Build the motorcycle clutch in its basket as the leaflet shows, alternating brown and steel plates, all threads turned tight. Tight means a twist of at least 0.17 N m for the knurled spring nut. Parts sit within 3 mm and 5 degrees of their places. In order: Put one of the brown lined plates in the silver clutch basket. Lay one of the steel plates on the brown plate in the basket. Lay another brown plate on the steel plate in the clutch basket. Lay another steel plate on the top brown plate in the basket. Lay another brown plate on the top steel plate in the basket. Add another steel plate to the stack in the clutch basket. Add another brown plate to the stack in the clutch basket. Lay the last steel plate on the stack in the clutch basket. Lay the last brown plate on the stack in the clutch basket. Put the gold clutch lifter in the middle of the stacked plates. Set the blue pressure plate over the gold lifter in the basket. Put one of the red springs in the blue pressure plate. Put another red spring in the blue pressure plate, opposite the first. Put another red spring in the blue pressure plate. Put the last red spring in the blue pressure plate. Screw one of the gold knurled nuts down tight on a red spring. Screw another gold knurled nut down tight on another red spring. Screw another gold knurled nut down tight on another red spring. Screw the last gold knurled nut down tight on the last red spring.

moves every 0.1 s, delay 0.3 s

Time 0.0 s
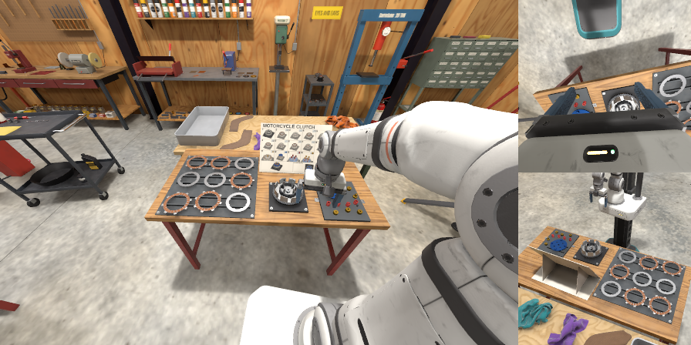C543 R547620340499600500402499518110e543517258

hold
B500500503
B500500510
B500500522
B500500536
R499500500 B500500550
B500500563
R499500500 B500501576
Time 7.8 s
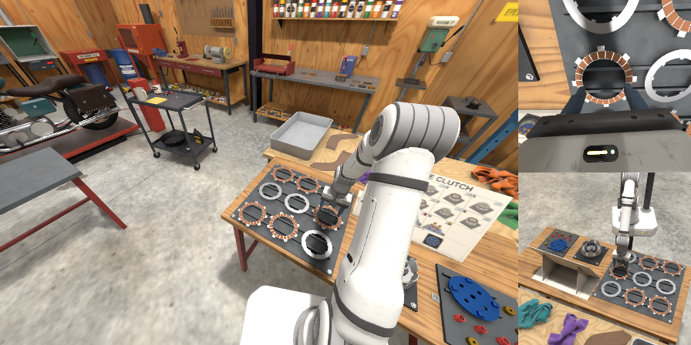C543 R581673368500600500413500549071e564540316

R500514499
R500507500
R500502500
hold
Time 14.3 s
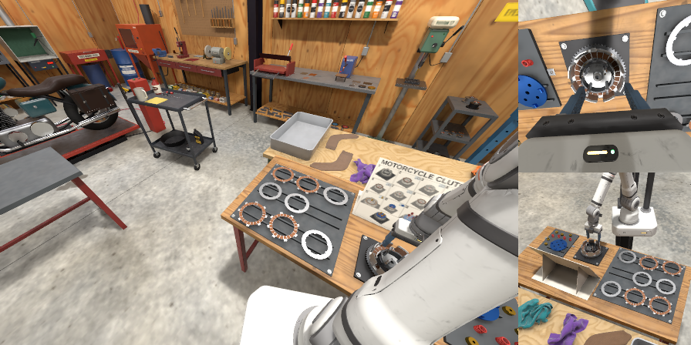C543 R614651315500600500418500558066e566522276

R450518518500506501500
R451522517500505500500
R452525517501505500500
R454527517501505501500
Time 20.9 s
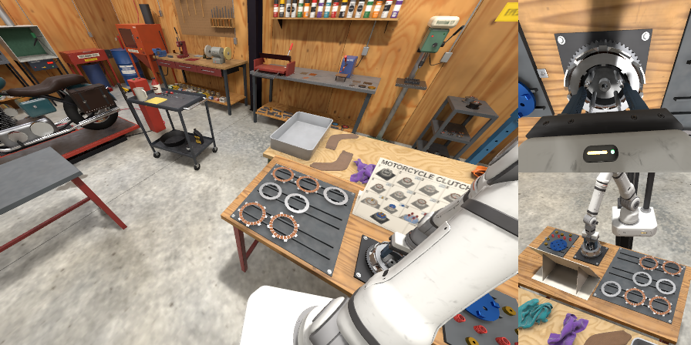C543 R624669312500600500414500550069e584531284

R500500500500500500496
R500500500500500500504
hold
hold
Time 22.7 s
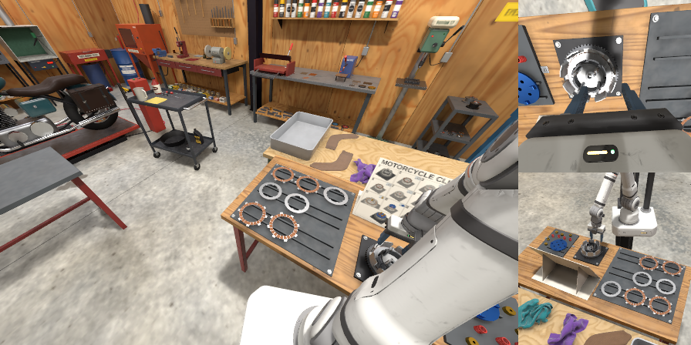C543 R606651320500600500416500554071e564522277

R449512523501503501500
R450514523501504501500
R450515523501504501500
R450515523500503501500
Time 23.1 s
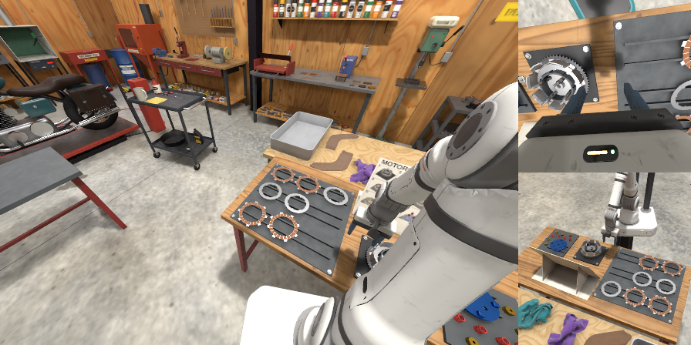C543 R588654328501600500418501557071e557522281

R450515523500503501500
R450515523501504501500
R450515523501504500500
R450515523500503500500
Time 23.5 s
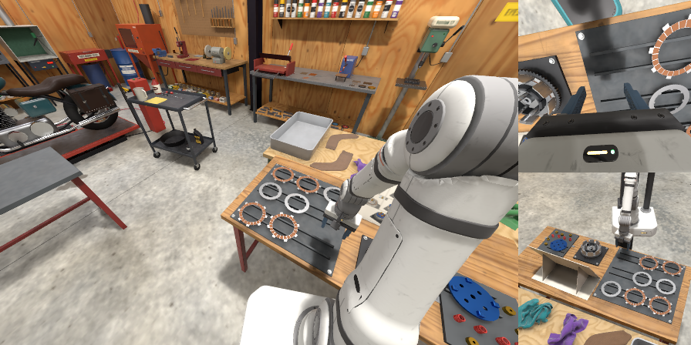C543 R567660338500600499421501561071e552524290

R450515523500503501500
R452515522501504501500
R455514521501503501500
R464511516500502501500
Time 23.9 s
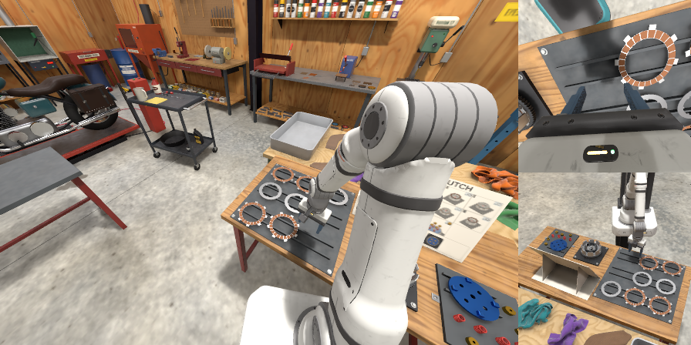C543 R546666347501600499424501565071e543528301

R475508511500502501500
R487504506
hold
hold
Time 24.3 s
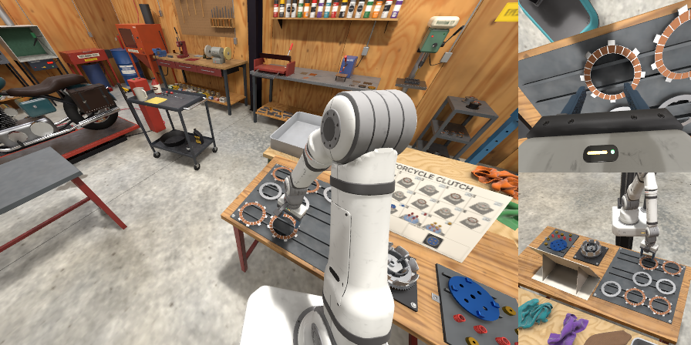C543 R529671354500600500427501568071e536533308

hold
hold
R500507499
R500514499
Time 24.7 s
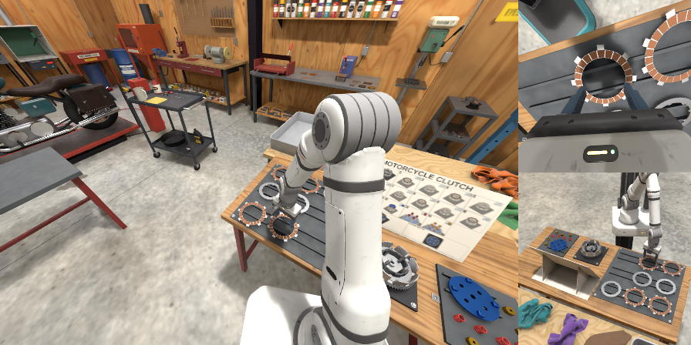C543 R527672356500600500427500569071e535533309

R500519499
R500520499500501500500
R501517499
R500513499
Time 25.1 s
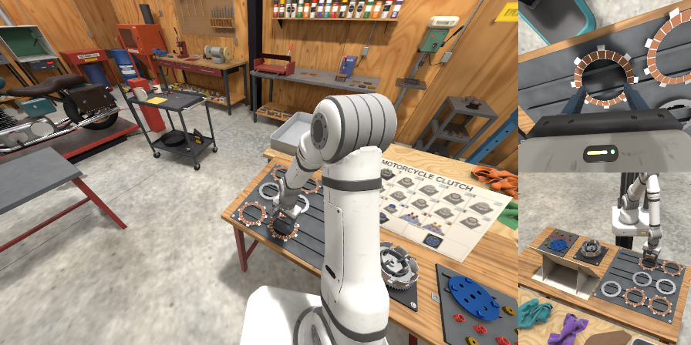C543 R527676355500600500427500569071e534536313

R500507499
hold
hold
R500500500500500500513
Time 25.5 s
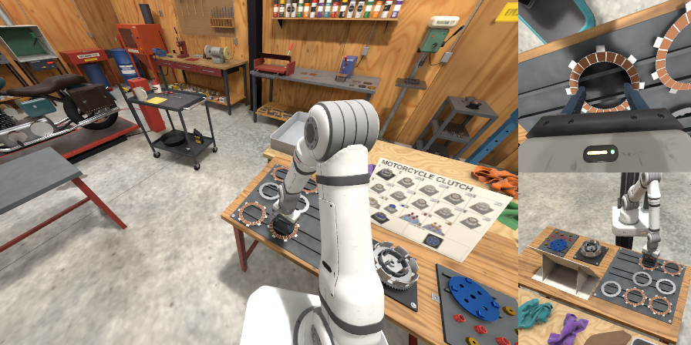C543 R527682355500600500428500569071e534539317

hold
hold
hold
hold
hold
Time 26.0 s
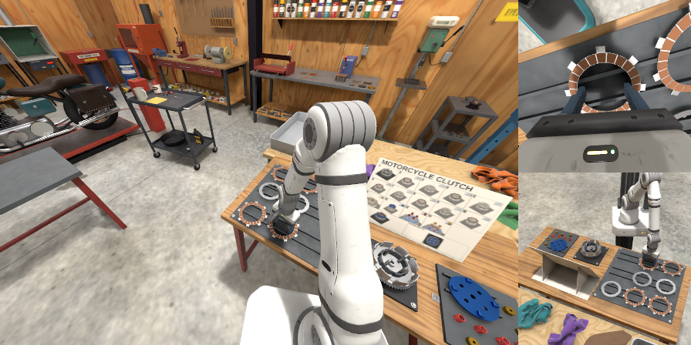C543 R527682355500600500428500569076e534539317

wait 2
R503490499
R507480497
R520474491500499500500
R534475484500498500500
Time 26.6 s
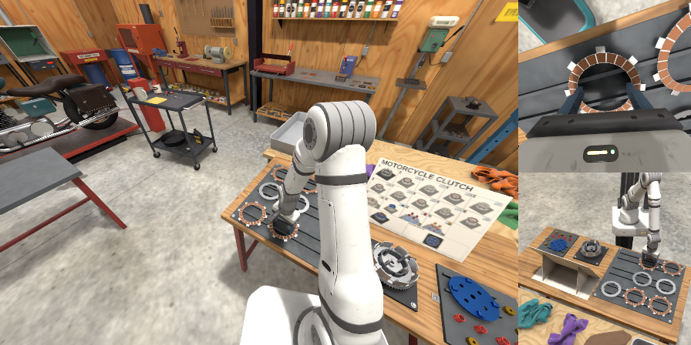C543 R528681355500600500428500569080e534538316

R544477480500497500500
R547479479500497500500
R548480478500497500500
R548481478500497499500
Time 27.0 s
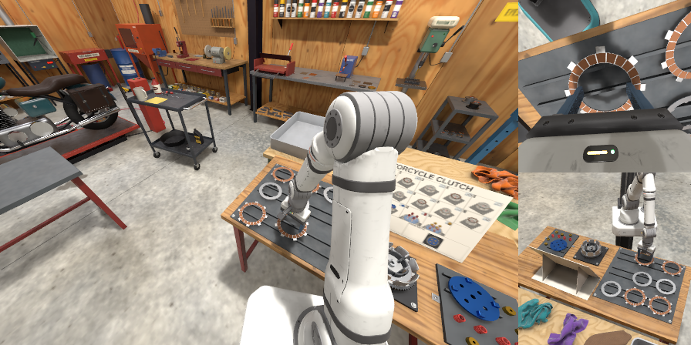C543 R540671349500600500426499567080e542531305

R548481478499497499500
R548480478499497499500
R549481478499497500500
R549482478500497500500
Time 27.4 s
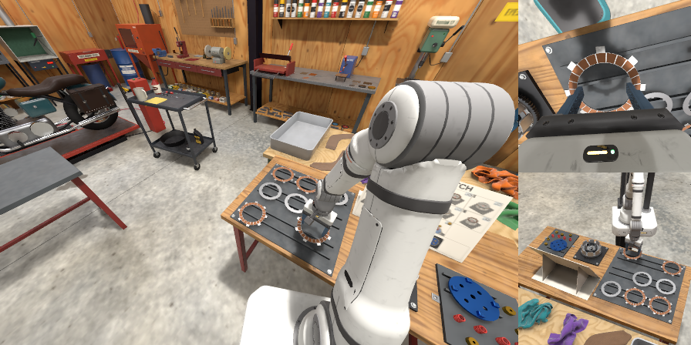C543 R560663340500600501423499564080e551525293

R550485478500497499500
R550488478
R551492477499497499500
R552496477
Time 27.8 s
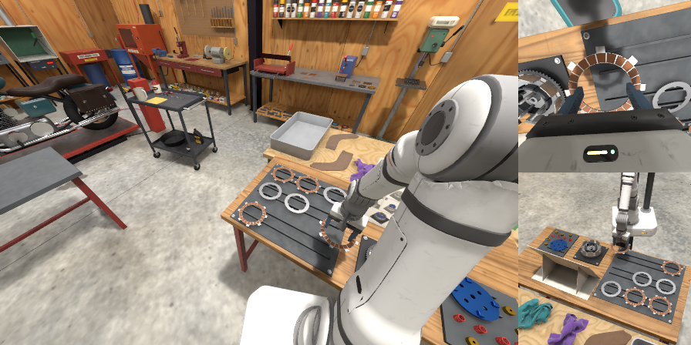C543 R581655331499600501420499561080e556522282

R552499477499497500500
R552501478500497499500
R550502478500497499500
R547502479
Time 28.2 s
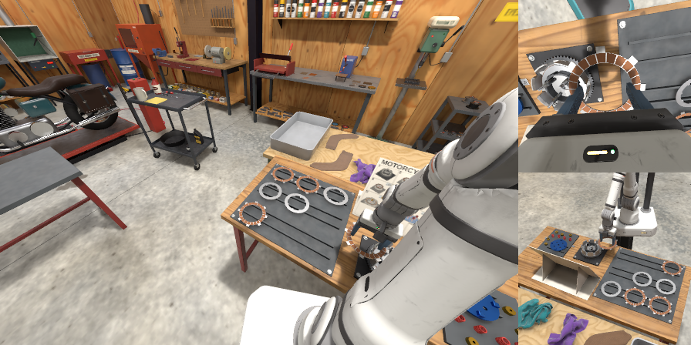C543 R604653320499600500418499557080e563522278

R538501483499498500500
R526501489
R514501495
hold
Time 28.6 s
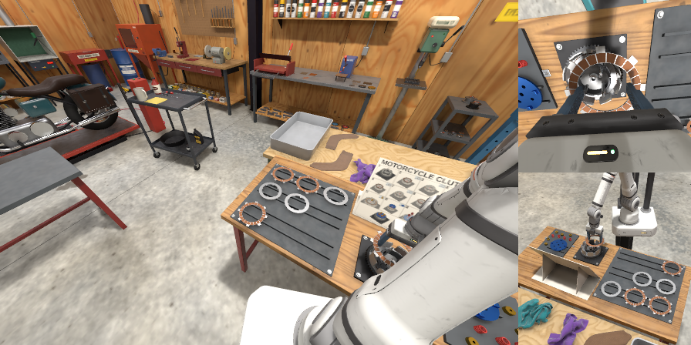C543 R620654313499600500416499555080e572524277

hold
hold
R500507500
R500515500
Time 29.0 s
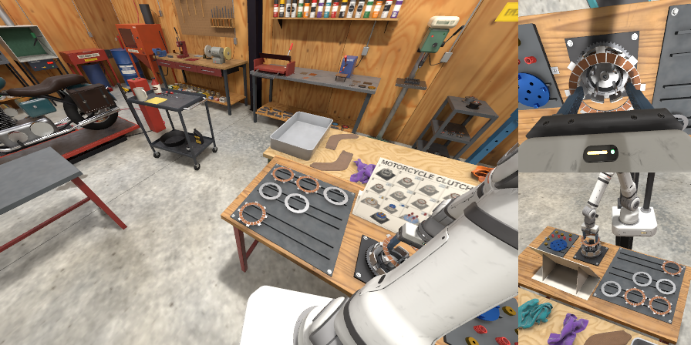C543 R624654312499600500416500554080e575525277

R500521500
R500523500
R500521499
R500518500
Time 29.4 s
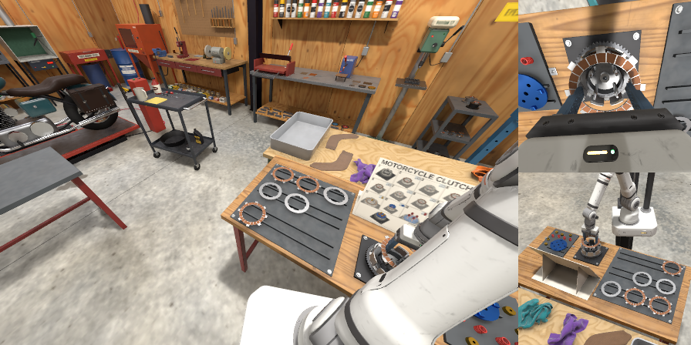C543 R624661312499600500416500554080e578527280

R500513500
R500510500
R500506500
hold
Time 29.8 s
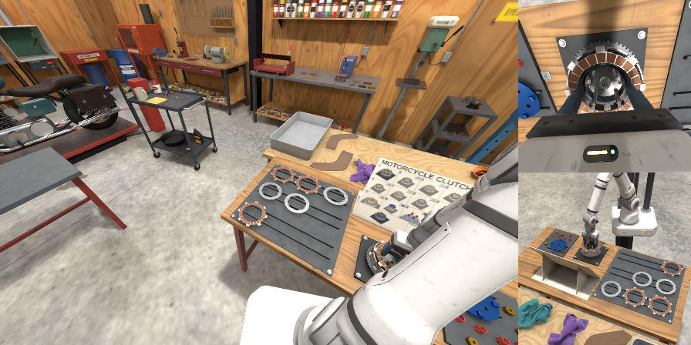C543 R624667312500600500416500554080e583530283

hold
R500499500500500499490
R500499500500500499490
R500500500500500500490
hold
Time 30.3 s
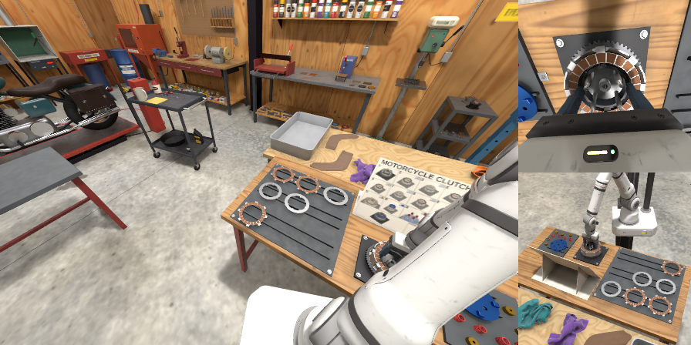C543 R624669312500600500416500554080e584531284

R500500500500500500503
hold
hold
hold
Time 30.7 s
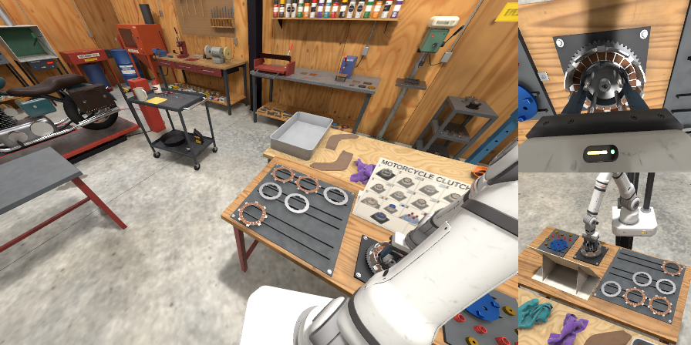C543 R624669312500600500416500554073e584531284

hold
R500490500
R500478500
R499465500
R497459503
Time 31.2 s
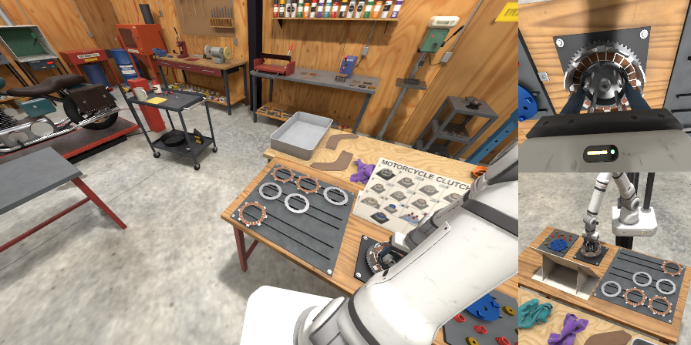C543 R624668311500600500416500554073e583530283

R490466516500501500500
R481479530500502500488
R474492540500503500500
R471498544500504500500
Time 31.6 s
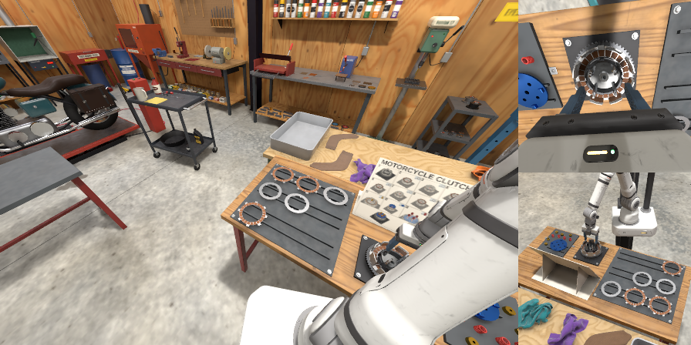C543 R622653314501600500416500555073e573525278

R470501544500504501500
R469502545501503501500
R469502546501503500500
R470502546501504500500
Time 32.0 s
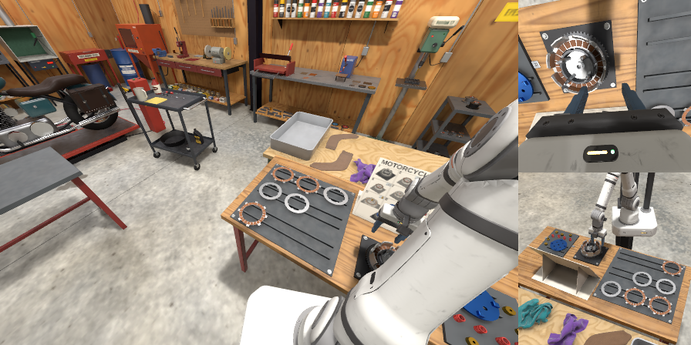C543 R611651332500600499419501559061e568525284

R471503547501504500500
R474505547500504501500
R480508549500504501500
R487512551501504500500
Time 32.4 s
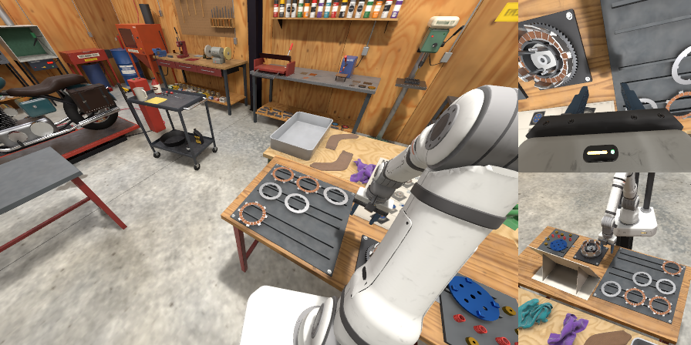C543 R596652353501600500423501563061e565528294

R497517550501504500500
R505521548501504500500
R513525546500504500500
R518526544500504500500
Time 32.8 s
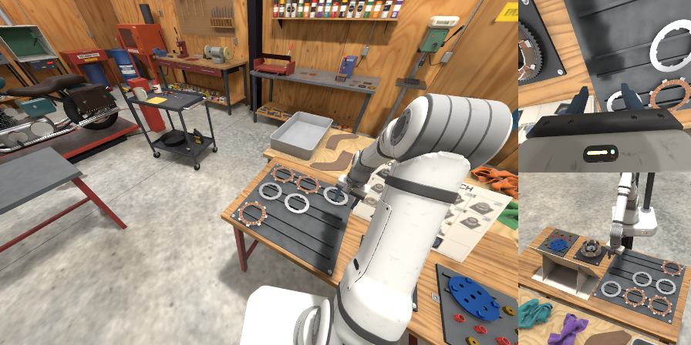C543 R592657374500600500427500568061e565535308

R520526542501504500500
R519524538501503500500
R515519529501502500500
R511513520501502500500
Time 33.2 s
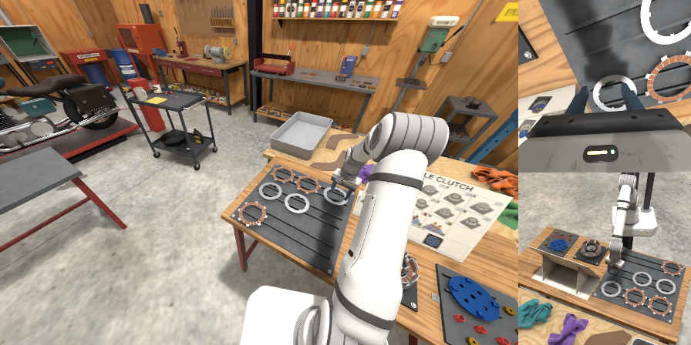C543 R598666390500600499430501572061e571550323

R506506510
hold
hold
hold
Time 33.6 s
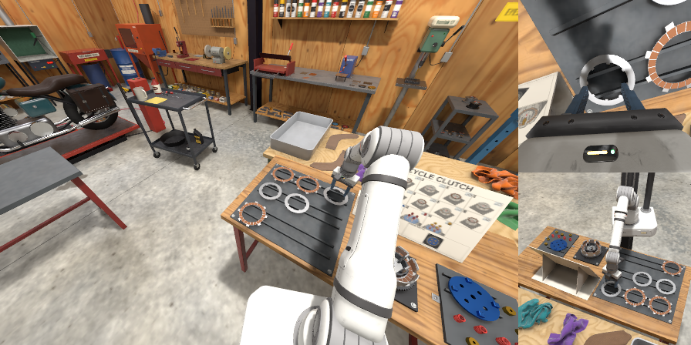C543 R603673400500600500432500574061e575559330

hold
R500506501
R499513502
R499517503
R499518503
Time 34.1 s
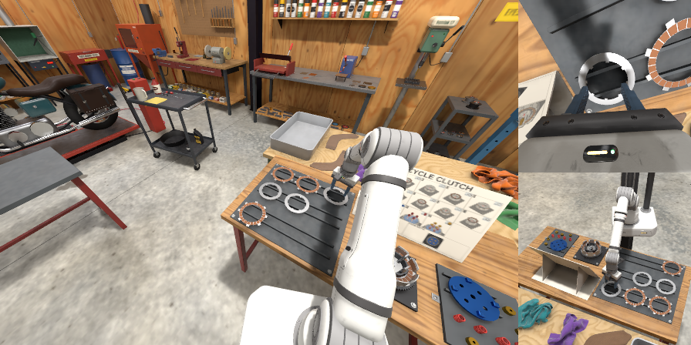C543 R603673400500600500432500574061e575560331

R500515501
R500512500
R500506500
hold
